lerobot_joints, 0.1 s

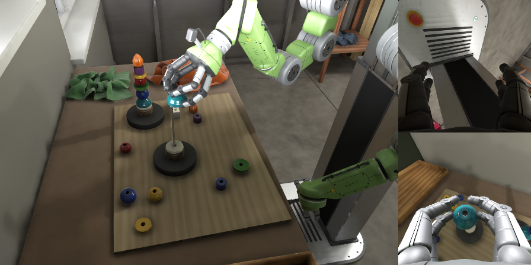R joints -30 -8 74 76 31 -105 125, 577 76 1068, 73 37 -58, 45 -89 0, 14, tips 18 -17 144, 18 13 142, -18 32 146, -18 -30 146. L joints -10 -53 40 67 58 -88 108, 88 67 508, -33 -46 -82, 4 -88 48, 126, tips 18 74 147, 18 -74 147, -18 -74 147, -18 74 147. Torso joints 610. Base. Camera 624 698 1489, -13 -74 -66, -99 17 0
{"right_j1.pos": -29.7, "right_j2.pos": -8.0, "right_j3.pos": 74.2, "right_j4.pos": 75.8, "right_j5.pos": 31.2, "right_j6.pos": -105.5, "right_j7.pos": 125.0, "right_grip.pos": 11, "right_thumb_x.pos": 18.4, "right_thumb_y.pos": -17.0, "right_thumb_z.pos": 143.9, "right_index_x.pos": 18.4, "right_index_y.pos": 13.2, "right_index_z.pos": 142.2, "right_middle_x.pos": -18.4, "right_middle_y.pos": 31.5, "right_middle_z.pos": 145.9, "right_ring_x.pos": -18.4, "right_ring_y.pos": -30.1, "right_ring_z.pos": 146.3, "left_j1.pos": -9.7, "left_j2.pos": -52.6, "left_j3.pos": 39.8, "left_j4.pos": 67.1, "left_j5.pos": 57.6, "left_j6.pos": -87.7, "left_j7.pos": 107.9, "left_grip.pos": 100, "left_thumb_x.pos": 18.4, "left_thumb_y.pos": 74.0, "left_thumb_z.pos": 146.6, "left_index_x.pos": 18.4, "left_index_y.pos": -74.1, "left_index_z.pos": 146.5, "left_middle_x.pos": -18.4, "left_middle_y.pos": -74.1, "left_middle_z.pos": 146.5, "left_ring_x.pos": -18.4, "left_ring_y.pos": 74.1, "left_ring_z.pos": 146.5, "t1.pos": 610.2, "forward.pos": 0.0, "left.pos": 0.0, "turn_left.pos": 0.0}

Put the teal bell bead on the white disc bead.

{"right_j1.pos": -26.9, "right_j2.pos": -7.3, "right_j3.pos": 73.6, "right_j4.pos": 75.0, "right_j5.pos": 32.7, "right_j6.pos": -104.4, "right_j7.pos": 123.1, "right_grip.pos": 11, "right_thumb_x.pos": 18.4, "right_thumb_y.pos": -17.0, "right_thumb_z.pos": 144.0, "right_index_x.pos": 18.4, "right_index_y.pos": 12.6, "right_index_z.pos": 141.8, "right_middle_x.pos": -18.4, "right_middle_y.pos": 14.6, "right_middle_z.pos": 141.7, "right_ring_x.pos": -18.4, "right_ring_y.pos": -12.9, "right_ring_z.pos": 141.8, "left_j1.pos": -9.7, "left_j2.pos": -52.6, "left_j3.pos": 39.8, "left_j4.pos": 67.1, "left_j5.pos": 57.6, "left_j6.pos": -87.7, "left_j7.pos": 107.9, "left_grip.pos": 100, "left_thumb_x.pos": 18.4, "left_thumb_y.pos": 74.0, "left_thumb_z.pos": 146.6, "left_index_x.pos": 18.4, "left_index_y.pos": -74.1, "left_index_z.pos": 146.5, "left_middle_x.pos": -18.4, "left_middle_y.pos": -74.1, "left_middle_z.pos": 146.5, "left_ring_x.pos": -18.4, "left_ring_y.pos": 74.1, "left_ring_z.pos": 146.5, "t1.pos": 610.2, "forward.pos": 0.0, "left.pos": 0.0, "turn_left.pos": 0.0}
